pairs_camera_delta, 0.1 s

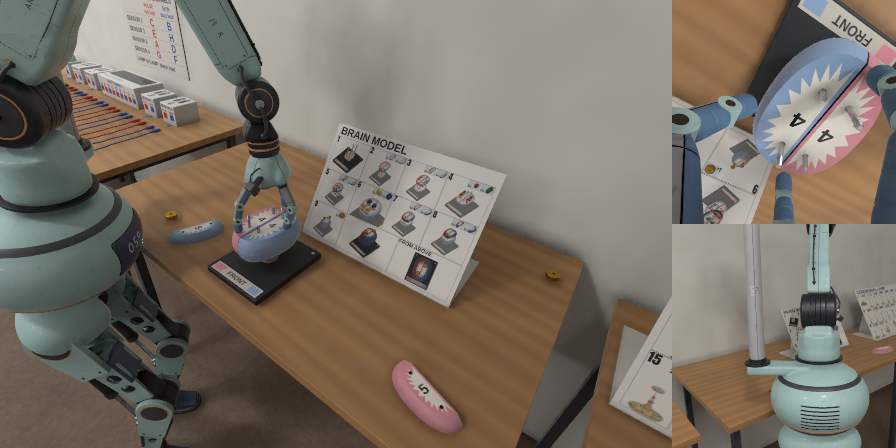R -131 -11 791, 5 85 52, -78 -30 55, 111, tips 0 -34 146, 68 39 147, -68 39 147. Base. Camera 598, 4 -81 -58

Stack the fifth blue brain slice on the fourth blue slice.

position x=+1 y=-21 z=-15 thumb thumb_x=+0 thumb_y=+0 thumb_z=+0 index index_x=+0 index_y=+0 index_z=+0 middle middle_x=+0 middle_y=+0 middle_z=+0
